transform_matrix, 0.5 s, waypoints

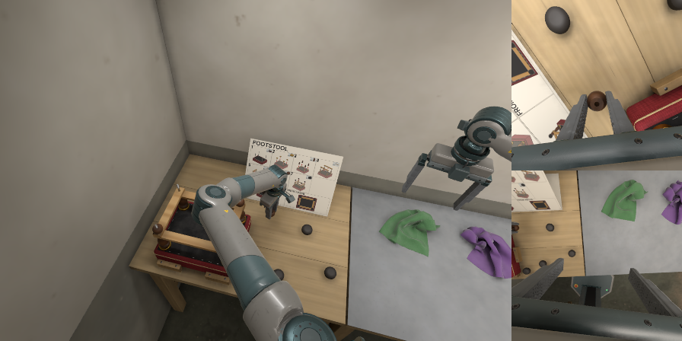R 603 32 516, 0 0 -100, 0 -100 0, 128. L 614 500 79, 1 0 -100, -98 19 -1, 36. Base. Camera -44 301 1176, 59 25 -76, 42 -91 3
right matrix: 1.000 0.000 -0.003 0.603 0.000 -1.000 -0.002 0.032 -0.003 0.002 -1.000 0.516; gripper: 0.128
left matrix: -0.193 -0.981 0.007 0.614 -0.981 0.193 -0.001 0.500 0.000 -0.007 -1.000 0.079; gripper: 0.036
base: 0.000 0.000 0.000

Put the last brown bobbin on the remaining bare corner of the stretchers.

left matrix: -0.193 -0.981 -0.001 0.599 -0.981 0.193 -0.003 0.540 0.003 0.000 -1.000 0.235; gripper: 0.000
